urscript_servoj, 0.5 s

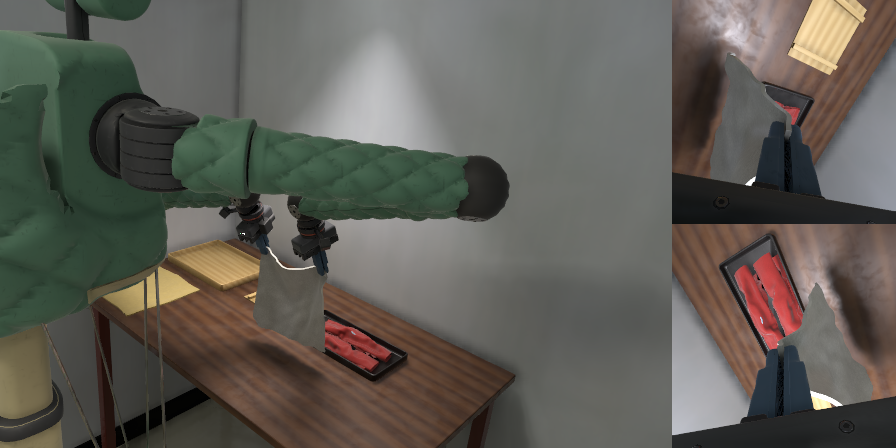R joints 89 50 -117 133 48 -74 14, 589 -183 309, 35 -5 -94, -92 18 -35, 3. L joints 43 33 -70 130 29 -103 -1, 578 31 294, 41 1 -91, 89 20 41, 3. Torso joints 935. Base. Camera -443 -1088 957, 71 60 -35, 67 -74 9
servoj([1.5589, 0.8728, -2.0348, 2.3237, 0.8461, -1.2921, 0.2449]) # right
rq_move(249) # right
servoj([0.7513, 0.5801, -1.2222, 2.2615, 0.4978, -1.7952, -0.0094]) # left
rq_move(249) # left
set_torso([0.935])
set_base([0.000, 0.000, 0.0000])

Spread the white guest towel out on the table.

servoj([1.5763, 0.8615, -2.0873, 2.3231, 0.7927, -1.2768, 0.1088]) # right
rq_move(255) # right
servoj([0.8094, 0.5879, -1.2429, 2.2369, 0.5858, -1.8029, -0.1623]) # left
rq_move(252) # left
set_torso([0.938])
set_base([0.000, 0.000, 0.0003])
